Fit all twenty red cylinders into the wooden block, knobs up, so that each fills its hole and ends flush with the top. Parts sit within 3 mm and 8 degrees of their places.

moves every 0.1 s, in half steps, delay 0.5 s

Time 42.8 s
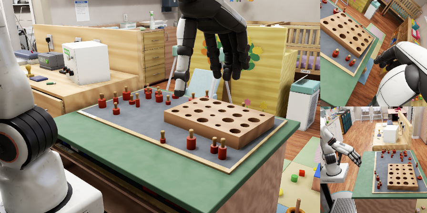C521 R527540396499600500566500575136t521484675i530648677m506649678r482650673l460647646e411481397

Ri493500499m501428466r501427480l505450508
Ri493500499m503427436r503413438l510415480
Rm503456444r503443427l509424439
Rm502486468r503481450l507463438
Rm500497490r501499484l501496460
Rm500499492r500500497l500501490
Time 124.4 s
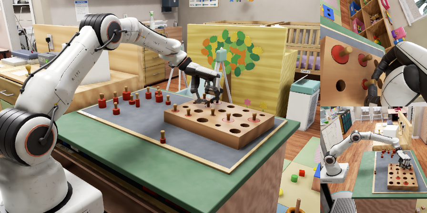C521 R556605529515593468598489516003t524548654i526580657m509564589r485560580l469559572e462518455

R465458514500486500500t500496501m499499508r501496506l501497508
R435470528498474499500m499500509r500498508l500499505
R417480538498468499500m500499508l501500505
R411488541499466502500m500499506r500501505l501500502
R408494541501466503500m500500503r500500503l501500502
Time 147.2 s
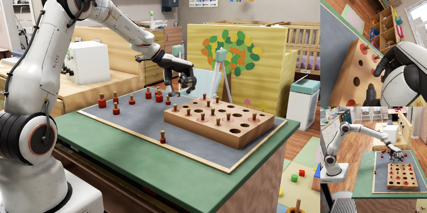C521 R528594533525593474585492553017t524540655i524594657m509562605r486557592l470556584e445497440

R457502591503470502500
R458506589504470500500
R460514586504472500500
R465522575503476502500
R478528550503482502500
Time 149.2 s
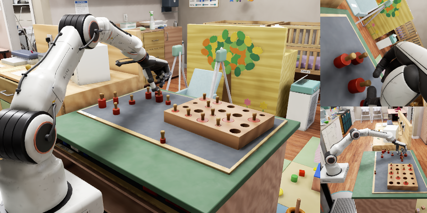C521 R504605588534594493541492591011t524544655i525590657m509562605r486557593l470556585e444518463

Rt500504500i501494500
R501496498t500500499i500498499
Rt500502498i500496497m500500499r500500499l500500499
Rt501505497i501494496m500500495r500500496l500500496
R499490497t501507497i501493496l501500496
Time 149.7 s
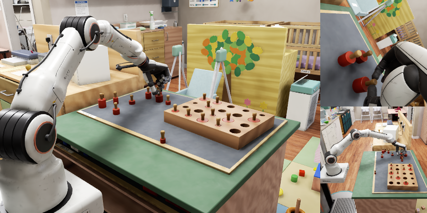C521 R503609588534594493541492591004t524547655i526582657m509561605r486557593l470556585e444520464

R499482497m500500495r500500496l501501496
R499472497t500508498i501493497m500500496r500500496l501501496
R499468497m500500496r500501496
R499476497m500500496r500501496l500501497
Rt501507497m500500496r500501496l500501497
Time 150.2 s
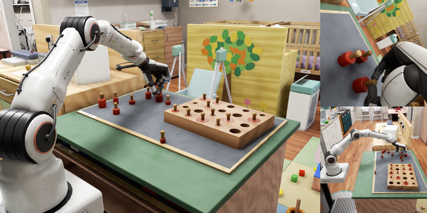C521 R504609588534594493541492591002t525548654i526580657m509562602r486557591l470556582e444520464

Rm500500496r500501496l500501497
R502498497m500500496r499501496l500501497
hold
Rm500501497r499502498l500501498
hold
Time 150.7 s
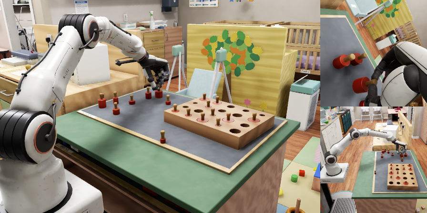C521 R503603588534594493541492591001t524549654i526580657m509562595r486558585l470557577e444518463

Rm500502498r500502499l500501499
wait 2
R502476494
R506456487500502500500
R519440467500512500500
R532440445500522500500
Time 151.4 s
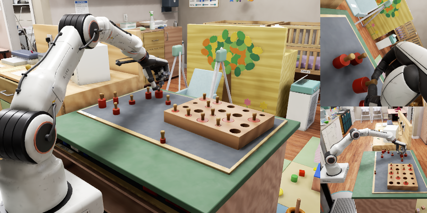C521 R504604588534594493541492591002t525549654i526580657m509563589r486560580l469559572e444518463

R546454427500530500500
R553476415500536500500
R555492409498538499500
R557496406498538499500
R556500408497538501500
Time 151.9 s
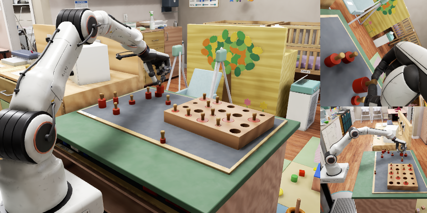C521 R506594583534594491546491588002t525549654i526580657m509564588r486561580l469560572e444514460

R556500408497540501500
R556500408497540498500
R555500409497538498500
R556500408498538499500
R553502408498538499500
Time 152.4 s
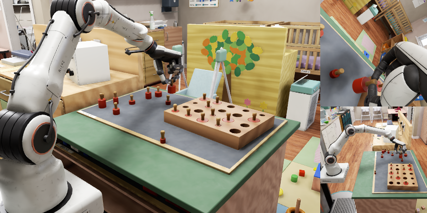C521 R520590560529594482572491569002t525549654i526580657m509564588r486561580l469560572e445505451

R552506410498538499500
R548510419497534501500
R538514439496526500500
R523516460497516498500
R511512479498508499500
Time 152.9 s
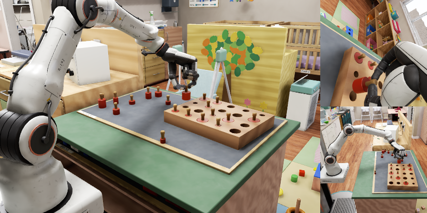C521 R535590535521594473592491539002t525549654i526580657m509564588r486561580l469560572e448502446

hold
R499498497
R499498497498500499500
hold
R498500499
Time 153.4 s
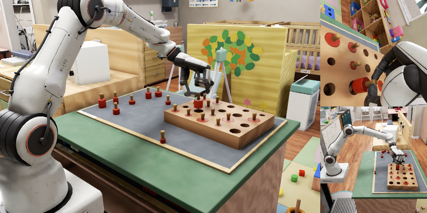C521 R544593518514594468598491516002t525549654i526580657m509564588r486561580l469560572e453502444

R498506499
R498512499
R500512500
R501510498
R499508497
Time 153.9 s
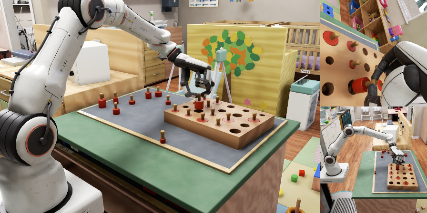C521 R544594518514593467598491516002t525549654i526580657m509564588r486561580l469560572e453502444

R499510497
R499516497
R499524497
R499528497
R499528497
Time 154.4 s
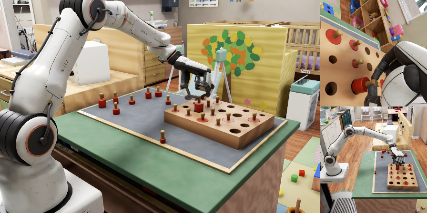C521 R544597518514593467598491516002t525549654i526580657m509564588r486561580l469560572e454503445

R499520497
R499508497501500498500
R500500500
hold
hold
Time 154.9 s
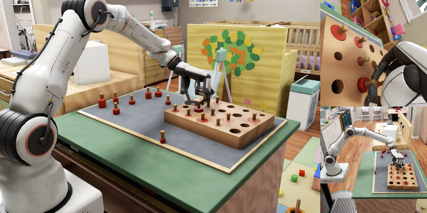C521 R544603518514593467598491516002t525549654i526580657m509564588r486561580l469560572e454505446

R499498497
hold
hold
hold
R498498499
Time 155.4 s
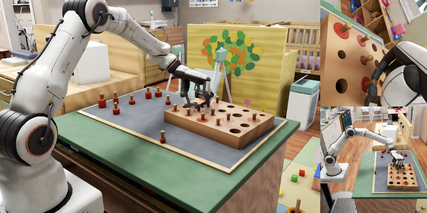C521 R544605518515593467598490516002t525549654i526580657m509564588r486561580l469560572e455505447

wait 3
R499500497t500503499i501496498
Rt501500500i500499500
R499500497t500499500i500501500
Rt500498500i500502500
Rt500498500i500502500
R499496497t500497500i500503500
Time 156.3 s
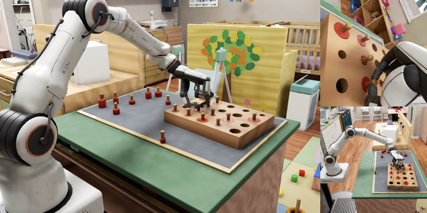C521 R544605518515593467598490516002t525549654i526580657m509564588r486561580l469560572e455505447

R498478499t500492500i499510499m500498506r500499502l501497503
R491462504500498500500i498511499m500497510r500497509l500498504
R463462522500486500500t500496500m500499512r500499507l501497508
R435472539500476500500m500500509r500499504l501499505
R419482550500470500500m500501506r500500503
R414492554499468502500m500500504l501500502
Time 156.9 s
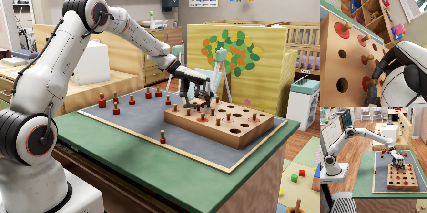C521 R544605518515593467598490516007t525546654i526583657m509564588r486561580l469560572e455505447

R410496557499468502500r500500503l500500502
R411496555502468501500r500500503l500500502
R411498555502466501500r500500503l500500503
R414498554501468503500
R414500554501468503500r500499502
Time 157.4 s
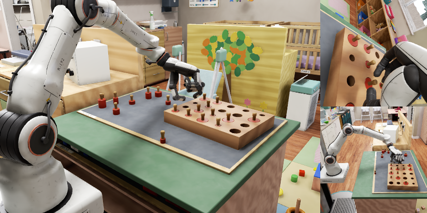C521 R532598526520593470595490531017t524539654i524594657m509562603r486558588l469556580e448500444

R414498554501468503500l501499501
R411498555501466503500
R414498554503468502500
R414498554503468502500
R414496554501468503500
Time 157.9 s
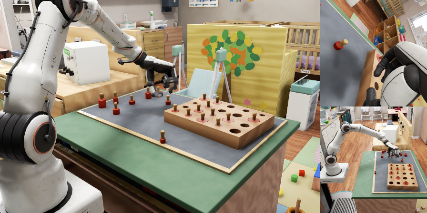C521 R508597543528593476580491559017t524540654i524594657m509562605r486558592l469556584e438497443

R413498556501466503500
R414498554501468503500
R415500553501468503500
R414500554503468502500
R419506550503470502500
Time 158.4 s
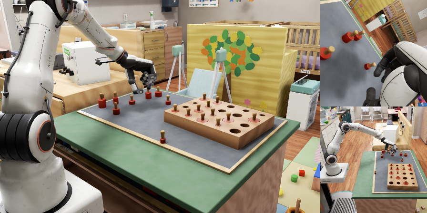C521 R485598559534593486559491580017t524540654i524594657m509562605r486557594l470555585e432497444

R426510546501472503500
R448514534501480503500
R469518519503488502500
R489510507503494502500
R497502501
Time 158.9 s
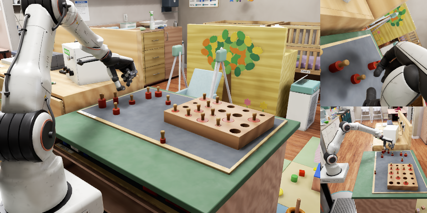C521 R460598575536593496532492595017t524540654i524594657m509562605r486557594l470555585e426500449

hold
hold
R502498497
hold
R502498497
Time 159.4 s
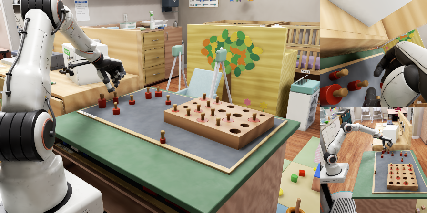C521 R448602584536593502516492598017t524540654i524594657m509562605r486557594l470555585e424503453

hold
R502496497
hold
hold
hold
R500508500t500505500i501495500
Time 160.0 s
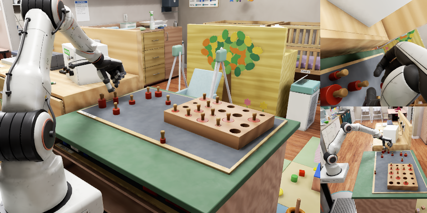C521 R448602584535594502516492598017t524540654i524594657m509562605r486557594l470555585e424503453

R499518502
R500526500i501495500
R501524498i500495500
R499520497t500501500i500495500
R499512497t500502500i501495500
Rt500503500i501495500
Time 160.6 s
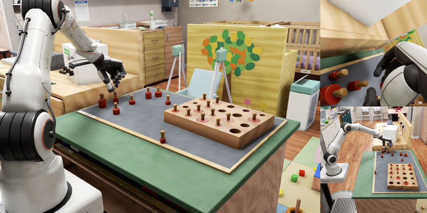C521 R448602584535594502516492598016t524540654i524593657m509562605r486557594l470555585e424503453

Rt500504500i501495500
Rt500504500i500495500
Rt500499500i500498500
Rt500501499i500498498r500500499l500500499
Rt501504498i501495497m500500496r500500496l501501497
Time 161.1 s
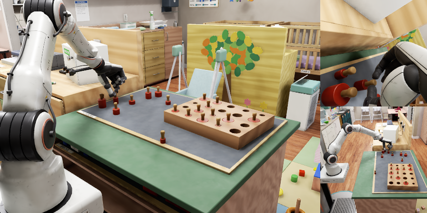C521 R448609585535594502516492598007t525545654i525585657m509562605r486557594l470555585e424505455

R501490498t501507497i501493496l501501496
R501482498i501494497m500500495r500500496l501501496
R499472497t500508497i501493497m500500495r500500496l501501496
R499470497r500500496
R499478497m500500496r500501496l500501497
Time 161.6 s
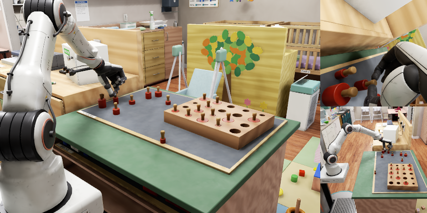C521 R448609584535594502516492598003t524547655i526581657m509562605r486557593l470555585e424505455

Rm500500496r500501496l500500497
hold
Rm500500496r499501496l500501497
R501494498
R503480495t501507498m500501497r499501497l500501498
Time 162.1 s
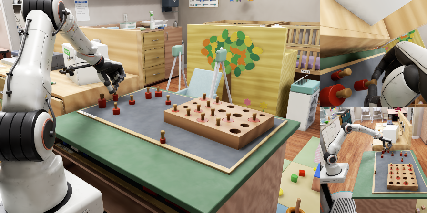C521 R448604585535594503516491598001t524549654i526580656m509562597r486557587l471557578e424504454

R511462490500504500500m500502498r500502498l500501498
R530448479500512500500
R552446466500520500500
R570456457500526500500
R579470450500530500500
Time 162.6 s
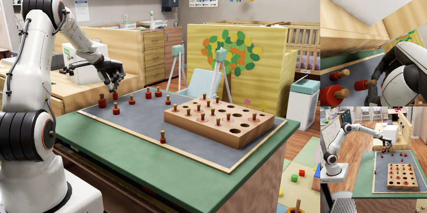C521 R448603585535594502516492598001t524549654i526580656m509562592r486558581l469558574e424504453

R585484447498534499500
R588492447498534499500
R589496445498534499500
R587498444498534499500
R586498446498534499500
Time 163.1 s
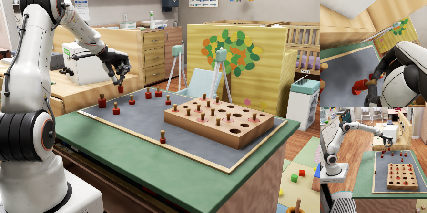C521 R458592578535594498529491595002t524549654i526580656m509564590r486560580l469559572e426499448

R589498445498536499500
R589498445498536499500
R589500445498534499500
R588500447499534497500
R589500445498536496500
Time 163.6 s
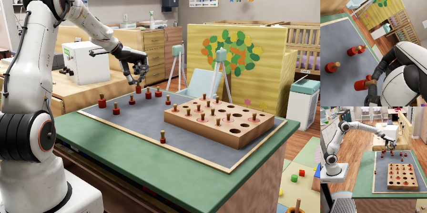C521 R481589563532594488557492582002t524549654i526580656m509564590r486560580l469559572e431497444

R586502446497534498500
R588502447498534499500
R582506448498532499500
R575508453499528497500
R556514464499522497500
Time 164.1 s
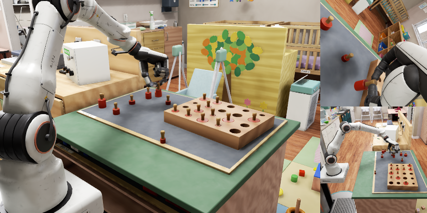C521 R505589548526594478580492559002t524549654i526580656m509564590r486560580l469559572e438498444

R535516477498514499500
R516510489498506499500
hold
hold
hold
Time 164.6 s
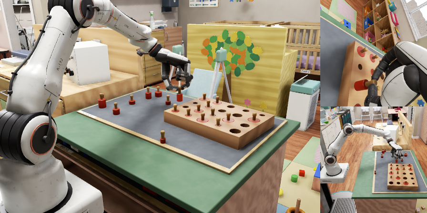C521 R527591534518594471594492532002t524549654i526580656m509564590r486560580l469559572e446502447

hold
hold
R498498499
hold
hold
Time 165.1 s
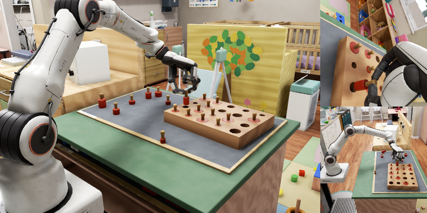C521 R532593531516594469596492526002t524549654i526580656m509564590r486560580l469559572e449504448

hold
R499506497
R499512497
R499512497499500502500
R499508497
R499510497
R499512497
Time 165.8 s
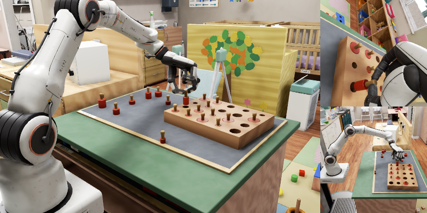C521 R532593532516594469596492526002t524549654i526580656m509564590r486560580l469559572e449504448

R499516497
R499522497
R501528498
R501526498
R499518497
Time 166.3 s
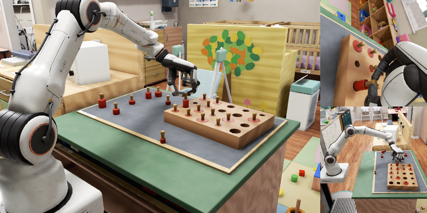C521 R532597532516594468596493526002t524549654i526580656m509564590r486560580l469559572e449505449

R499510497t502507497m500500499r499501499
hold
hold
hold
R499500497t500504499i500497499
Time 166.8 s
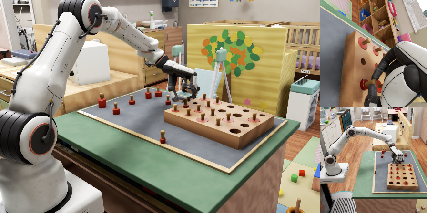C521 R532603532516593468596493526002t524549654i526580656m509564590r486560580l469559572e450507451

Rt499500500i500499500
Rt500499500i500501500
Rt500498500i500501500
Rt501498500i500502500
R501496498t501497500i500503500
R500478500t500492500i499511499m500499506r500498505l501498505
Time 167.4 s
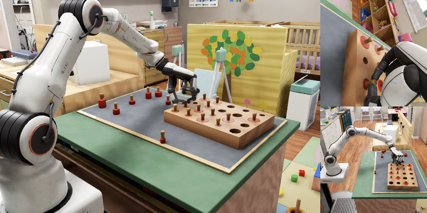C521 R532605532516594468596493526002t525549654i526580656m509564589r485561579l469559572e450507451

R494462506501496498500i498511499m500499508
R476460534501484498500t499496500i499508500m500499508r500498509l501498508
R458472563500474500500m499500509l501499506
R448484579500468500500m499500508r500499503l500500504
R443492583500464500500m500500506r500500503l500500502
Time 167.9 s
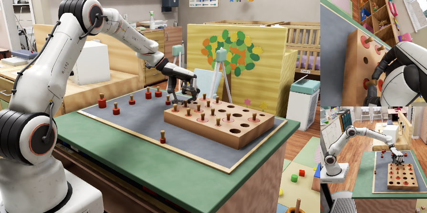C521 R532605532516594468596493526006t525546654i526583657m509564589r485561579l469559572e450507451

R442494584502464501500r500500503l500500502
R441496586502464501500m500500502r500500503l501500502
R442498584503464499500r500500503
R443498583504462500500r500499502l501499501
R445496584503462502500l501499501
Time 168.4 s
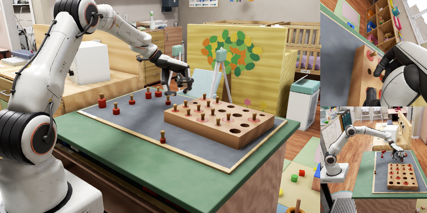C521 R524598544521593471590492542017t524539654i524594656m509562602r486558589l469556581e446506452

R443498587503464502500
R444502585503464502500
R444504585503462502500
R447506580504464500500
R453512572504470500500
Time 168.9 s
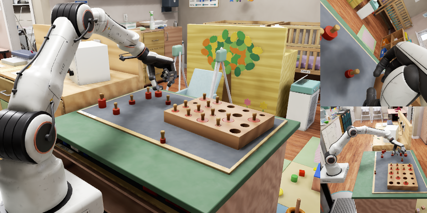C521 R509597568530593480571492570017t524540654i525594657m509562605r486557593l470556584e442511458

R464516553503478502500
R481520530503486502500
R494512513504492500500
R499504502
hold
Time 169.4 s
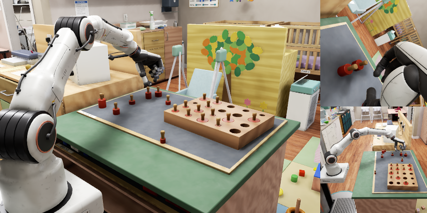C521 R494598592535593490544493590017t524540654i525594657m509562606r486557593l470555584e439521466

hold
hold
hold
R503506499t500505500i500495500
R504516500
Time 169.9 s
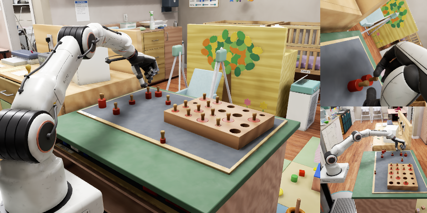C521 R489602601535593496532492594017t524540654i525594657m509562606r486557593l470555584e439527470

R503526499i500495500
R501524498t500502500i501495500
R499518497i501495500
R499510497t500502500i501495500
Rt500503500i500495500
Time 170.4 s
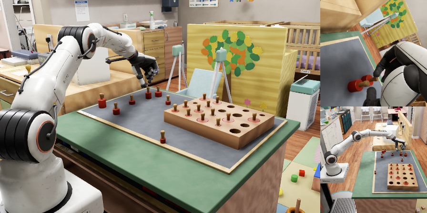C521 R489603601535594496532492594014t524542654i525592657m509562606r486557593l470555584e439527470

Rt500503500i500495500
R501498498t500504500i500494500
Rt500499500i500498499
Rt500502499i500497498m500500499
R499496497t501504498i501495497m500500495r500501496l500501497
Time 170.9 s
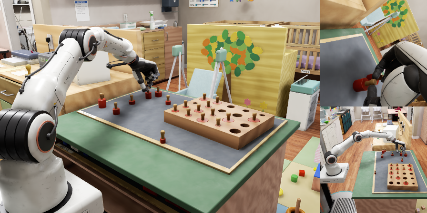C521 R489609602535594496532492594006t524546654i526585657m509562605r486557593l470555584e440529471

R499490497t501507497i501493496r500500496l501500496
R499482497m500500495r500500496l501501496
R499472497t500508497i501493497m500500496r500500496l501501496
R500468496m500500496r500501496
R500478496t501508498m500500496r500501496l500501497
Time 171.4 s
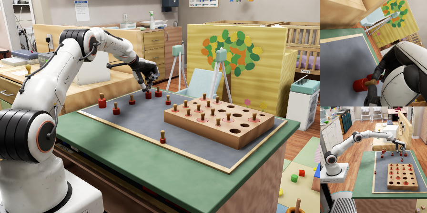C521 R489609602535594496532492594003t524547654i526581657m509562605r486557593l470555584e440530471

Rm500500496r500501496l500501497
Rm500500496r500501496l500501497
R501496498t501507497m500500496r500501496l500501497
Rm500500496l500501497
R499494497m500501497r499502498
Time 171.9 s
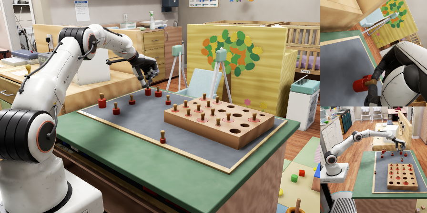C521 R489604602535594496532492594001t524549654i526580657m509562597r486558586l470557578e439528471

R500478496
R504456490500502500500
R514434478500504500500m500501499r500502499
R525422464500508500500
R541428446499514502500
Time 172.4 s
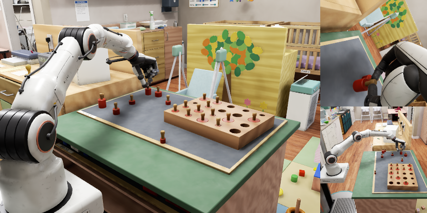C521 R489603602535594496532492594001t524549654i526580657m509562591r486559581l469559573e439528471

R551446430499518502500
R562464421500520500500
R561478418500520500500
R563490415497522501500
R565496416497524501500
